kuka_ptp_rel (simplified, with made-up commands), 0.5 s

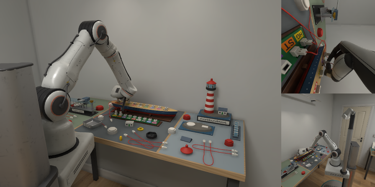R joints 24 40 107 -49 -60 -13, 768 -132 81, 80 -20 -56, 35 92 17, 0, tips 22 53 153, 26 79 156, 9 64 89, -15 62 79, -32 60 72. Torso joints 554. Base. Camera -574 -410 534, 95 11 -29, 11 -99 -2

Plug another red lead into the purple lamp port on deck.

PTP_REL {A1 0.01, A2 -0.56, A3 0.21, A4 -0.31, A5 0.17, A6 0.35}
GRIP(6.3)
SET_thumb({thumb_x -3.1, thumb_y -31.6, thumb_z 14.7})
SET_index({index_x -6.0, index_y 32.1, index_z 15.8})
SET_middle({middle_x 0.0, middle_y -1.1, middle_z 11.4})
SET_ring({ring_x 0.3, ring_y -2.8, ring_z 8.8})
SET_little({little_x 0.5, little_y -4.6, little_z 12.2})
